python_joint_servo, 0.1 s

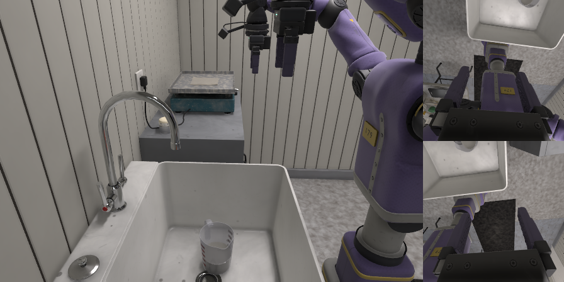R joints -19 136 27 82 132 -94 14, 342 -288 687, 0 0 -100, 0 -100 0, 68. L joints 150 19 -115 75 142 -104 50, 320 69 758, 0 0 -100, 0 -100 0, 68. Torso joints 442. Camera 417 586 853, 6 -90 -43, -100 -6 -1
right.servo_j([-0.324, 2.377, 0.479, 1.432, 2.306, -1.637, 0.236])
right.gripper.move(0.068)
left.servo_j([2.626, 0.338, -2.006, 1.306, 2.470, -1.808, 0.865])
left.gripper.move(0.068)
torso.move(0.442)

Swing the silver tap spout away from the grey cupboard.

right.servo_j([-0.316, 2.373, 0.498, 1.419, 2.300, -1.661, 0.237])
left.servo_j([2.578, 0.356, -1.896, 1.288, 2.406, -1.867, 0.912])
torso.move(0.425)
